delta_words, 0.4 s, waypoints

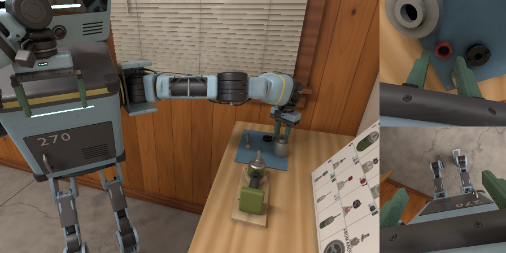R -317 245 550, 0 100 0, -92 0 -40, 110. L 381 559 928, 0 100 0, -59 0 81, 37. Base. Camera 615, -1 48 88, 100 1 0

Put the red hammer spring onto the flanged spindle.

R right 0 L left 1 down 27 away 1 B500500500
